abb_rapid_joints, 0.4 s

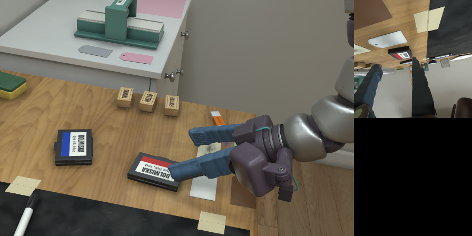R joints 23 23 7 34 -22 -25 -16, 603 -154 61, 81 -8 -58, 11 99 1, 99. Torso joints 259. Camera 572 427 573, 7 -83 -56, -98 -15 11
MoveAbsJ [22.6,23.0,7.2,33.7,-21.7,-24.9,-16.1], vmax, fine, tool0;
g_MoveTo 99.0;
Set_torso [258.9];

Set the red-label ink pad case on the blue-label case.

MoveAbsJ [19.4,24.3,8.1,31.4,-21.6,-23.5,-13.4], vmax, fine, tool0;
